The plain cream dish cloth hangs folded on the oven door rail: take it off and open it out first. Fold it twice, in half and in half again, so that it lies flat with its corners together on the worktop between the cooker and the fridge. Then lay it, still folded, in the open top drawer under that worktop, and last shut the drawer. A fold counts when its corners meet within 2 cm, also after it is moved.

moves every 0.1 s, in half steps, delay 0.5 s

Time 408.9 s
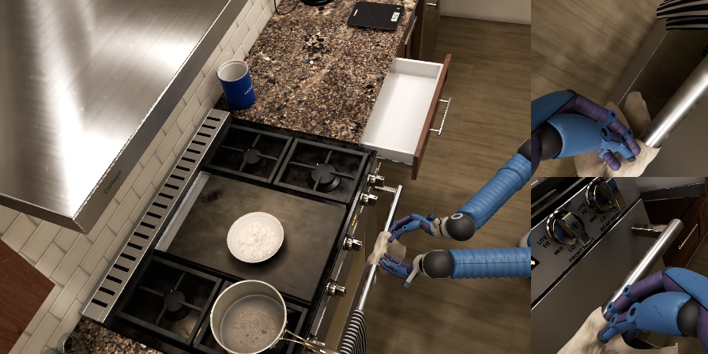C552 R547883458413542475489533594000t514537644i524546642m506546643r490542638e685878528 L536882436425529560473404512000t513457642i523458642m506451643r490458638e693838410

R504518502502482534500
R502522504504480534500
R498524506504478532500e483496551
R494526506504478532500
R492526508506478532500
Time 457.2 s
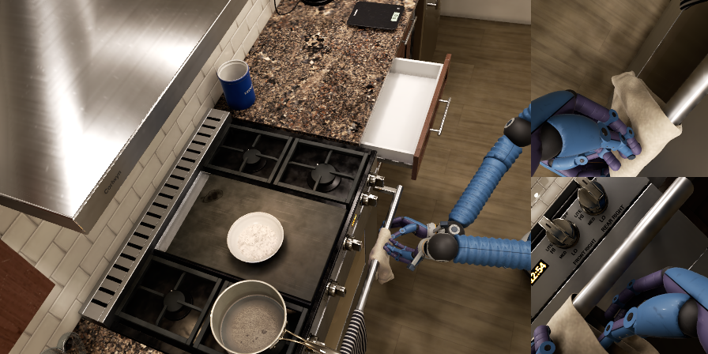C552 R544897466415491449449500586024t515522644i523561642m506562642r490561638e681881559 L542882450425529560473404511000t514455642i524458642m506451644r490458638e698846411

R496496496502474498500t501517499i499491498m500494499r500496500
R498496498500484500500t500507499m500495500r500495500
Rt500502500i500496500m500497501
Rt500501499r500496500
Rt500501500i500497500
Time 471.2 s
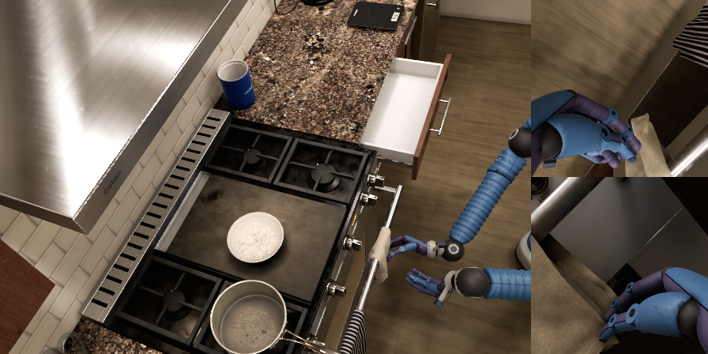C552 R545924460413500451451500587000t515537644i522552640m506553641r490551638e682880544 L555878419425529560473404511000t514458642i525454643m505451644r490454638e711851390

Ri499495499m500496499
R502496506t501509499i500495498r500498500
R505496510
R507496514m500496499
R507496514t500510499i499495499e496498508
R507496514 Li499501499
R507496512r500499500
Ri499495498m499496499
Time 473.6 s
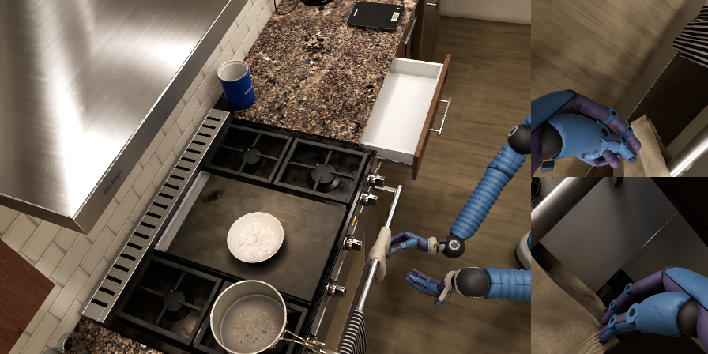C552 R547924464413500451451500587002t515534644i523551642m506551642r490550637e683881549 L555878419425529560473404512000t514458642i525453643m504451644r490454638e711850390

hold
Rt500495500i500504500m500503500r500504500
hold
hold
R502496504
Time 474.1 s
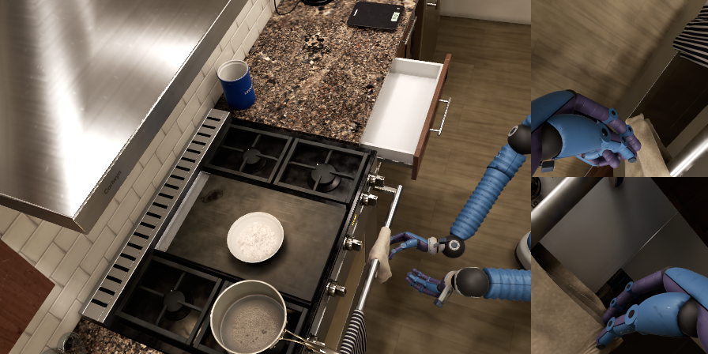C552 R547924464413500451451500587011t515529644i523555642m506556642r490556637e683881549 L555878419425529560473404512000t514458642i525453643m504451644r490454638e711850390

R515494513t500497500i500502500m500502500r500501500
R527494525t500498500i500501500m500501500
R532494532t500497500i500502500m500502500r500502500
R528492537500496502500
R518490539500490502500t500497500i500503500m500503500r500503500e505506560 Li499501500
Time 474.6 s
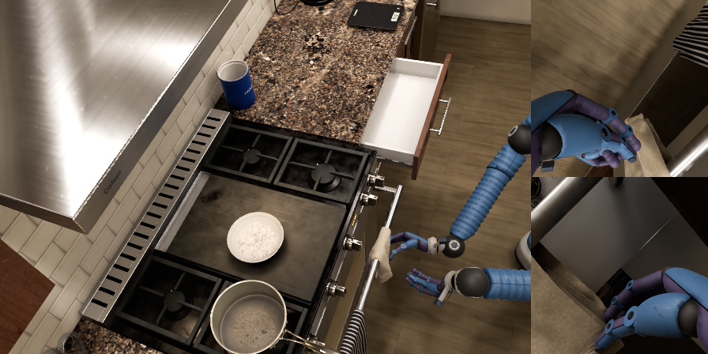C552 R547924464413500451451500587019t515525644i523559642m506559642r490560637e683881549 L555878419425529560473404512000t514458642i525453643m504451644r490454638e711850390

R508488542500486500500t500499500i500501500m500501500r500501500e497498568
R504486542500482500500t500497500i500503500m500503500r500503500 Li499501499
R506486540500482500500
R505490526500488500500
R502494508 L504496500
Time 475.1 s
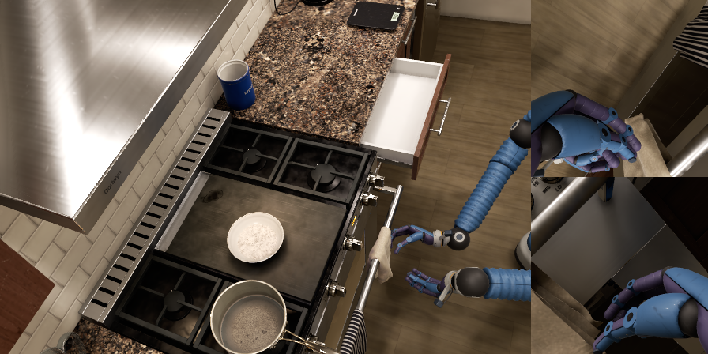C552 R553923471414500450450500586024t515522644i523561642m506561642r490562638e688885559 L556878419425529560473404512000t514458642i525453643m504451644r490454638e711850390

hold
hold
hold
hold
hold
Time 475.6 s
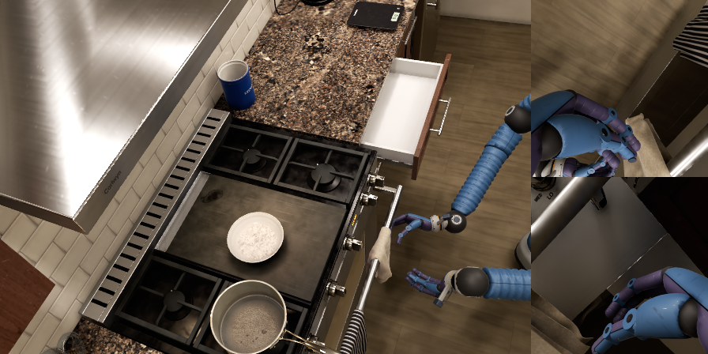C552 R554921479421501439439500579030t515519644i523564642m507564642r490565638e688884577 L555877419425529560473404512000t514458642i525453643m504451644r490454638e711850390

R500494500
hold
hold
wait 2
Li500501500
hold
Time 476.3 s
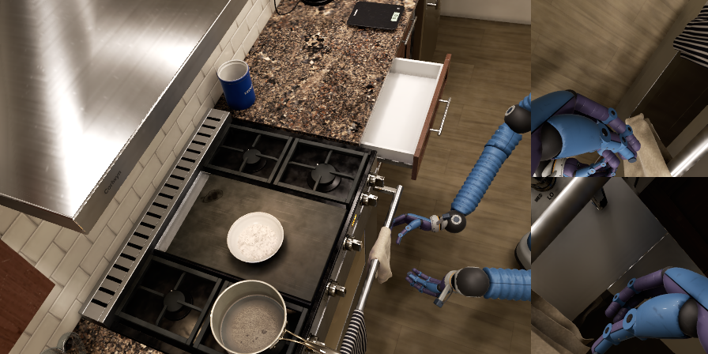C552 R554921479421501439439500579031t515519644i523564642m507564642r490565638e688884577 L556878419425529560473404512000t514458642i525453643m504451644r490454638e712851390

hold
hold
hold
hold
hold
hold
hold
hold
hold
hold
hold
hold
hold
hold
hold
hold
hold
Li499502499
hold
hold
hold
hold
hold
hold
hold
Li499501500
Lt499507499
hold
Lt499507498i500501499
Lt499506498
hold
hold
Lm500502500
hold
hold
hold
hold
hold
hold
hold
hold
hold
hold
Lt498508498
hold
Lm499501499
hold
hold
hold
hold
hold
hold
Lt499509499
hold
Lm501502499
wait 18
Li499502499
hold
hold
hold
hold
hold
hold
hold
hold
hold
hold
hold
hold
hold
hold
hold
hold
Lm501502499
hold
hold
Lm500502499
hold
hold
hold
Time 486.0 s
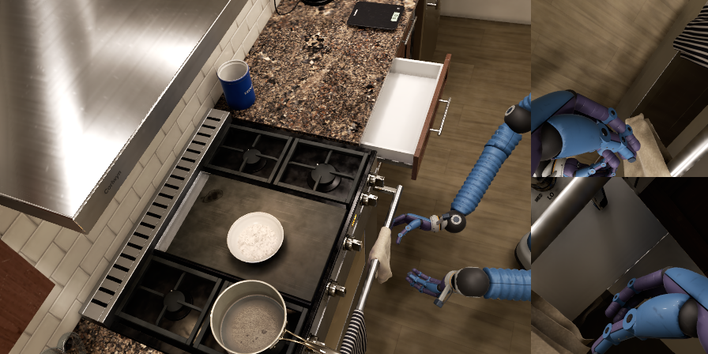C552 R554921479421501439439500579031t515519644i523564642m507564642r490565638e688884577 L556878419425529560473404512000t513458642i524453643m504451644r490454638e712851390

Li500501500
Lt499508498
hold
hold
Li499502499
hold
hold
hold
hold
hold
hold
Lm499502500
hold
hold
hold
hold
hold
Lm501502499
hold
Li500501500
hold
hold
hold
hold
Li499502499
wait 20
Li500501500
hold
hold
hold
Lt498510498i499502499
hold
hold
hold
Lm500501499
hold
hold
Lm500502499
hold
hold
hold
hold
hold
hold
R517458485504510494500t500499500 L499474480
R535418470507518488500i500501500m499501500r500501500e521514485 L498450458
R544400462509522486500t500499500e519514475 L499438448
R540404462509522486500t500499500m500501500e512510459 L499442450
R530408458509522486500e503506444 L496444454
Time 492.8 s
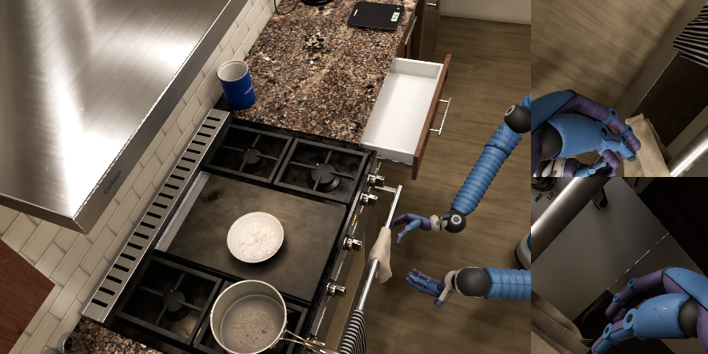C552 R554921479421501439439500579031t515519644i523564642m507564642r490565638e688884577 L556878419425529560473404512000t514457642i525453644m504450645r490454638e712851390

R518412459513520485500e491498436 L494446460
R504430466527510487500e476490455 L497458472
R495448474541498486500e461480478 L499468482
R487456477549492485500e453472486 L499474488
R481456475549492485500e449466483 L497472490
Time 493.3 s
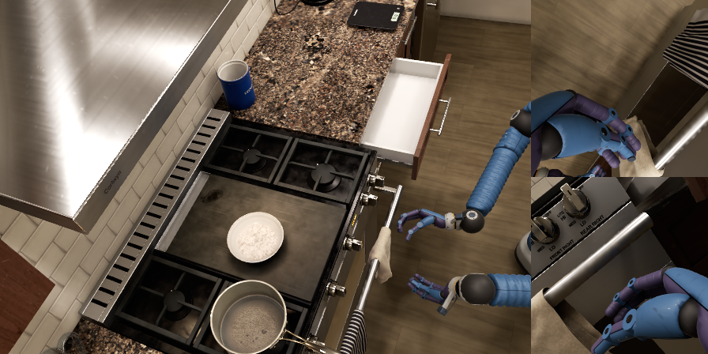C552 R562901472413514454453501588033t515518644i523565642m506566642r489566638e693887573 L555865408425529560473404512000t514457642i525453644m504450645r490454638e710845385

R479460473549492485500 L497474490
R477462473549490483500 L497478490t498509498
R476462471549490483500 L498476492
R474460471549492483500 L498474492
R474462469551492483500e444452465 L500474492
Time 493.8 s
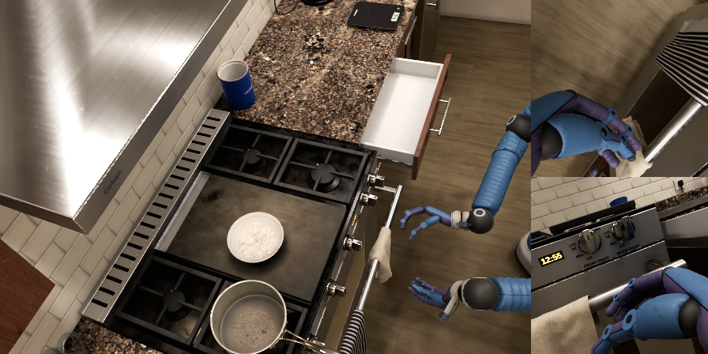C552 R561887464415540466455477586033t515517644i523565642m506566642r490566638e686884564 L553856401425529560473404512000t514457642i525453644m504450645r490454638e708839382

R474462469549490483500e444448465 L500476492i499502499
R476464471549490483500e450448463 L498478492
R476466471547492486500 L498478494
R477478479541492488500 L500480496t499510498
R477490485531494488500 L500482496
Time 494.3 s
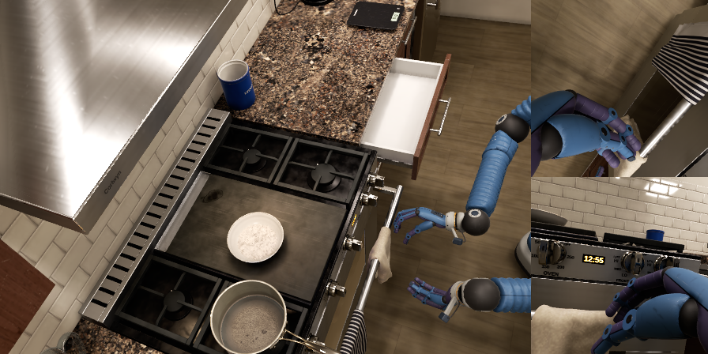C552 R556880458424562482444451567033t515517644i523565642m506566642r490566638e672874557 L552851399425529560473404512000t514457642i525453644m504450645r490454638e706836381

R478500493516496493500 L500486498
R482510499 L500490500
R480518505
R480518505 L502494502
R488510505
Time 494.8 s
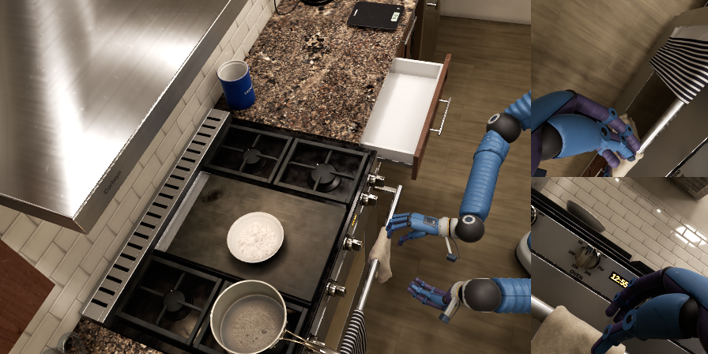C552 R549873451434575509431436534033t515517644i523565642m506566642r490566638e660861548 L551846397425529560473404511000t514457642i525453643m504450645r490454638e705833380

hold
R502496502 L502496502
hold
hold
hold
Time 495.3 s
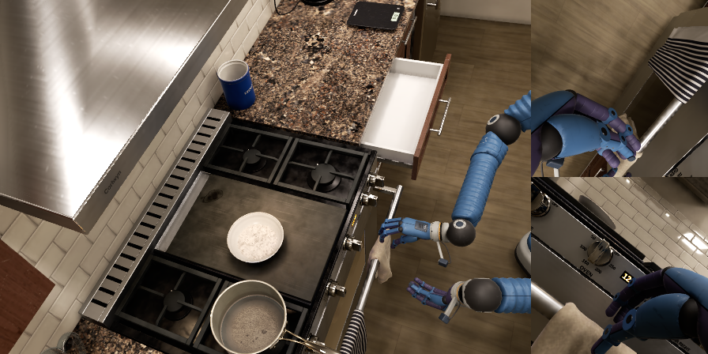C552 R543877451436576512430436531033t515517644i523565642m506566642r490566638e658858545 L551845396425529560473404511000t514457642i525453644m504450645r490454638e705832380

hold
R502498504
hold
hold
hold
Lt498510497
hold
hold
hold
hold
hold
Li500502499
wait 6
Li499502499
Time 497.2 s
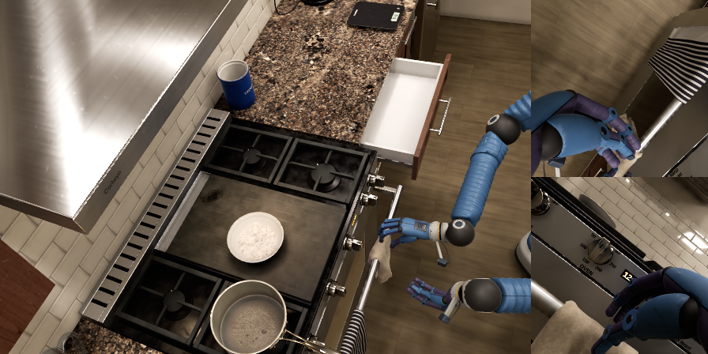C552 R543878451436576512430436531033t515517644i523565642m506566642r490566638e658859545 L551845396425529560473404511000t514455642i526452643m504450645r490454638e705832380

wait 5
Li499502499
hold
R496500502 Lt498512498
R488510503
R484516503e493490486 Lm500502500
R482520503
R486514505t500501500r500497500 Lm500502499
Rt500506500i499497499m500498499r500494500
R504494502t500501500i500499500m500498500r500499500
R504492502t500504500i500496500m500495500r500498500 Li499503499
R502492502t500505500i500496501r500496500
R504492500i500495500m500495500
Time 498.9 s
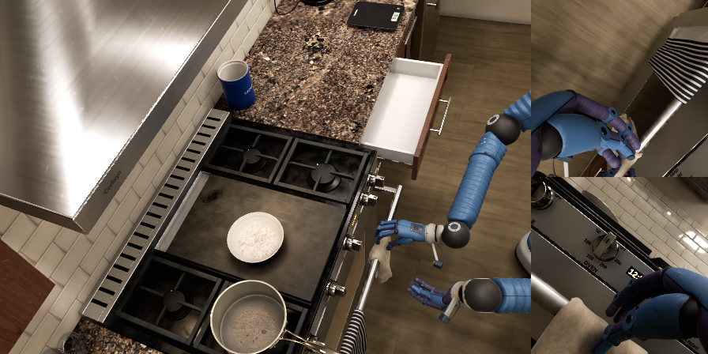C552 R539881452436576512430436531033t515517644i523565642m506566642r490566638e657857544 L551845396425529560473404511000t514455642i525452643m504450646r490454638e705832380

Rt500505500i500495500m500495500r500495500
R502494502t500499500i500495500m500495500r500496500
R504494502i500495500m500495500r500494500
R504494502i500495500m500494500
R504494502i500494500m500494499r500494499
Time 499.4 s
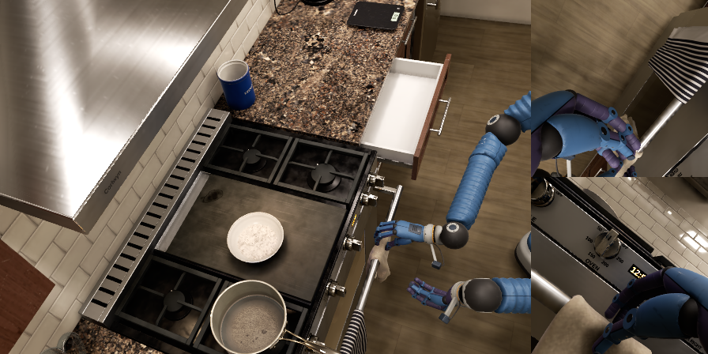C552 R539882452436576511430436531026t515520644i523561642m506561642r490561638e658857544 L551845396425529560473404511000t514455642i525452643m504450645r490454638e705832380

R504496502i500494500m500493499r500494499
Ri500494500m500493499r500494500
Ri500494499m500498499r500495500
Ri500493499r500494499
Rt500502500i499498499m499498499r500494499
